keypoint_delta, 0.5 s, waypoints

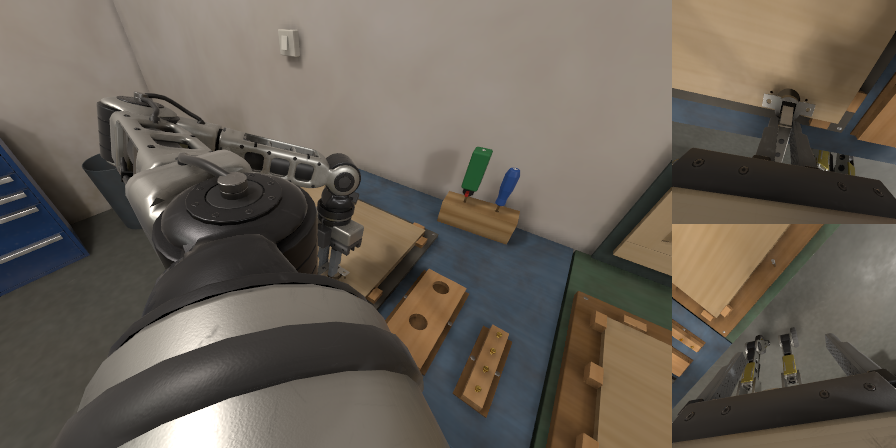R 363 255 -138, 0 100 0, 31 0 -95, 110. L -17 433 390, -12 98 -13, 76 0 -64, 17. Base. Head 72 39. Camera 1305, 0 63 78, 100 0 0

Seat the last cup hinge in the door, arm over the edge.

R500500500 L500509500488500511513500489 B500500500 E500500
